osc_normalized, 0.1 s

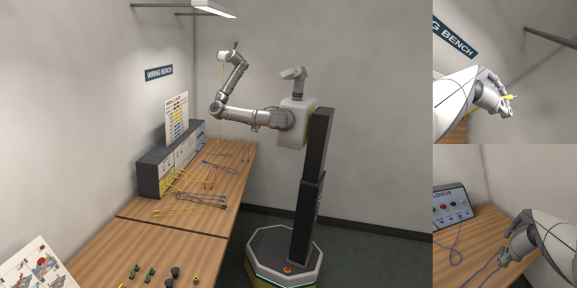R 482 -397 184, 35 49 -80, 82 -58 0, 12, tips 16 31 123, 18 71 124, 7 47 80, -11 43 71. L 605 -92 814, 24 -97 -5, -97 -24 1, 0, tips 18 -40 122, 20 -62 124, 7 -49 68, -11 -47 60. Base. Camera -338 1660 932, 46 -81 -37, -86 -50 2

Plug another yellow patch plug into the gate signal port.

[0.000, -0.002, 0.000, 0.000, 0.000, 0.000, 0.76, 0.000, 0.000, 0.000, 0.000, 0.000, 0.000, 0.000, 0.000, 0.000, 0.000, 0.000, 0.000, 0.003, -0.059, -0.023, 0.012, 0.008, 0.058, 1.00, 0.000, 0.000, 0.000, 0.000, 0.000, 0.000, 0.000, 0.000, 0.000, 0.000, 0.000, 0.000, 0.000, 0.000, 0.000]
